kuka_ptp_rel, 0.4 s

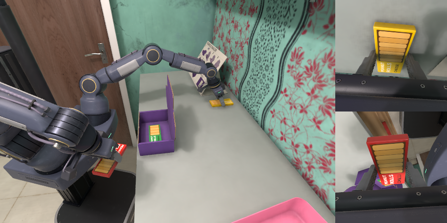R joints 12 5 11 120 3 56 -93, 347 -172 950, 0 40 -92, -100 0 0, 57. L joints 15 62 -14 42 -8 46 3, 712 453 819, 38 14 -91, -35 94 0, 57. Torso joints 455. Base. Camera 645 -496 1402, -22 78 -58, 97 24 -4

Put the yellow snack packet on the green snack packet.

R: GRIP(46.8)
L: PTP_REL {A1 -2.97, A2 -10.71, A3 -0.57, A4 11.25, A5 -0.96, A6 -0.60, A7 -0.35}
L: GRIP(47.3)
